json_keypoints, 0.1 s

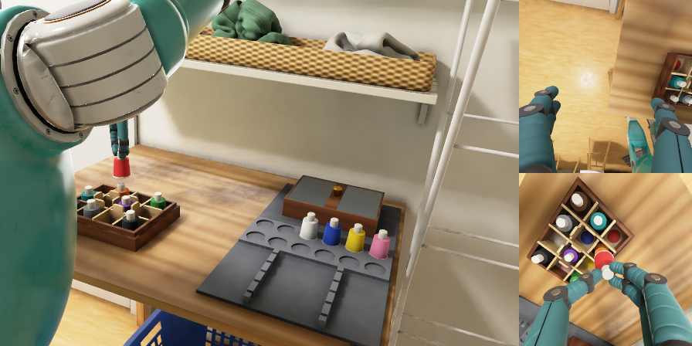R 491 41 147, 2 2 -100, 77 64 3, 8, tips 0 -12 144, 12 13 146, -12 12 146. L 442 327 210, 0 0 -100, 0 -100 0, 126, tips 0 75 145, 12 -74 147, -12 -74 147. Base. Camera -318 -494 498, 90 22 -38, 27 -96 8
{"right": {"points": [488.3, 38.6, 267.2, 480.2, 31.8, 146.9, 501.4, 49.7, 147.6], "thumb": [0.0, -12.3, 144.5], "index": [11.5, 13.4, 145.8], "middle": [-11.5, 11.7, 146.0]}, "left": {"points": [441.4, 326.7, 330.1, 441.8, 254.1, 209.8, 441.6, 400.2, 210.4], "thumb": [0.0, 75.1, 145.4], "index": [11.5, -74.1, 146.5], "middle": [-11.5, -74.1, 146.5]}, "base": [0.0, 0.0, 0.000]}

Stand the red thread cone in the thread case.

{"right": {"points": [483.9, 73.1, 263.2, 478.8, 69.1, 143.0, 494.1, 81.9, 143.6], "thumb": [0.0, -7.3, 142.5], "index": [11.5, 9.4, 144.8], "middle": [-11.5, 8.7, 144.9]}, "left": {"points": [441.2, 326.6, 329.6, 441.5, 254.0, 209.3, 441.4, 400.1, 209.8]}}
